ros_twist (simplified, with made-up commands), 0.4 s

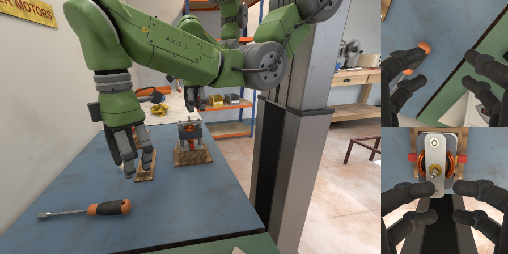R 240 1 996, -1 -1 -100, 8 -100 1, 17, tips 18 -17 131, 18 17 131, -18 17 130, -18 -16 130. L 411 273 981, 0 -1 -100, -54 84 0, 45, tips 18 30 146, 18 -31 147, -18 -30 146, -18 30 147. Base. Camera 311 593 1174, -8 -93 -37, -99 11 -6

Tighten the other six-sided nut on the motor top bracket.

right_twist: {linear: {x: -0.028, y: -0.003, z: -0.011}, angular: {x: 0.00, y: 0.00, z: 1.67}}
right_gripper: {position: 0.017}
right_thumb: {thumb_x: 0.000, thumb_y: 0.000, thumb_z: 0.000}
right_index: {index_x: 0.000, index_y: 0.000, index_z: 0.000}
right_middle: {middle_x: 0.000, middle_y: 0.000, middle_z: 0.000}
right_ring: {ring_x: 0.000, ring_y: 0.000, ring_z: 0.000}
left_twist: {linear: {x: 0.000, y: 0.000, z: 0.000}, angular: {x: 0.00, y: 0.00, z: 0.00}}
left_gripper: {position: 0.045}
left_thumb: {thumb_x: 0.000, thumb_y: 0.000, thumb_z: 0.000}
left_index: {index_x: 0.000, index_y: 0.000, index_z: 0.000}
left_middle: {middle_x: 0.000, middle_y: 0.000, middle_z: 0.000}
left_ring: {ring_x: 0.000, ring_y: 0.000, ring_z: 0.000}
cmd_vel: {linear: {x: 0.000, y: 0.000}, angular: {z: 0.000}}
